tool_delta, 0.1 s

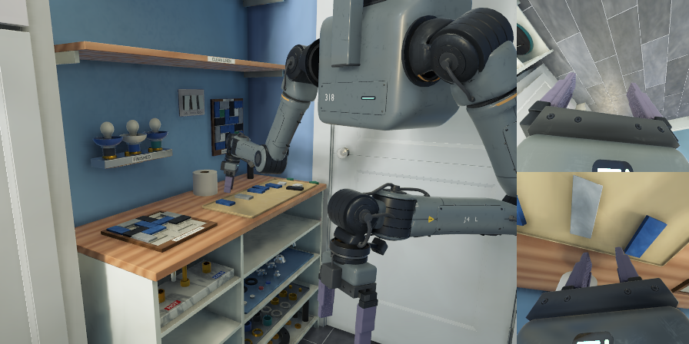R -133 412 1589, -17 99 4, -10 2 -99, 45. L 151 410 602, -6 100 -8, 44 -5 -90, 94. Base. Camera 465, 0 21 98, 100 0 0

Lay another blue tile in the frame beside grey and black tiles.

R530458495502501513500 L500500500 B500500500
